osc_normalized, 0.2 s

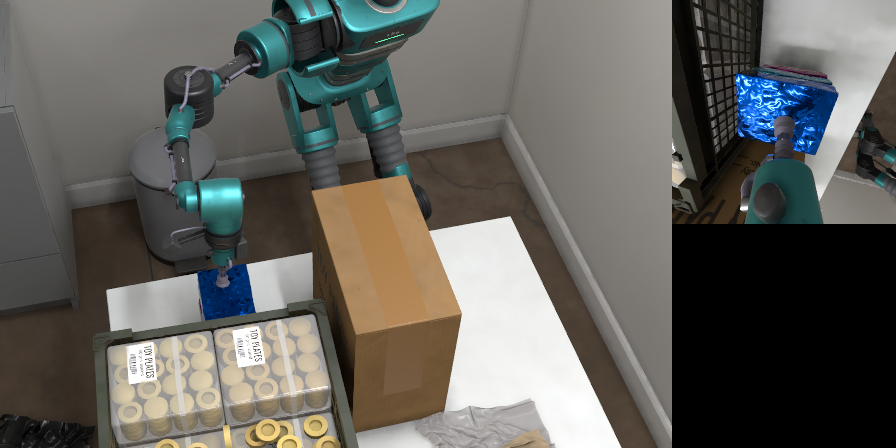R 493 -539 175, 17 -16 -97, -98 -15 -15, 40. Camera 1527 -835 1558, -58 30 -76, 44 90 1

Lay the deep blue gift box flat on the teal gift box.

[-0.113, 0.091, 0.179, -0.107, -0.146, 0.006, -1.00]
